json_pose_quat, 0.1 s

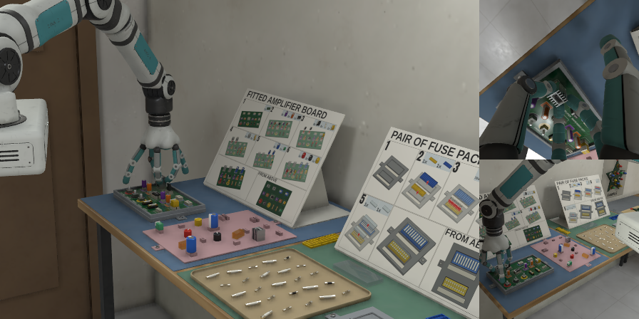R 446 539 41, 0 0 -100, 32 -95 0, 22, tips 0 -21 146, 89 -29 145, 11 14 146, -11 14 146, -90 -29 145. Base. Camera 214 -1444 650, 21 94 -27, 98 -22 0
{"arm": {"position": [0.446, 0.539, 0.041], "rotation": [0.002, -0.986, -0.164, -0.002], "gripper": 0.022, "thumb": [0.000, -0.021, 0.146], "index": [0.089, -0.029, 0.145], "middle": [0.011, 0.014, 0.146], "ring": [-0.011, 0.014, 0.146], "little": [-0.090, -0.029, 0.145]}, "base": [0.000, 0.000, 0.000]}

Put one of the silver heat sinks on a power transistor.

{"arm": {"position": [0.446, 0.539, 0.040], "rotation": [0.001, -0.986, -0.164, -0.001], "gripper": 0.023, "index": [0.090, -0.029, 0.145], "middle": [0.012, 0.015, 0.146], "ring": [-0.012, 0.015, 0.146]}}
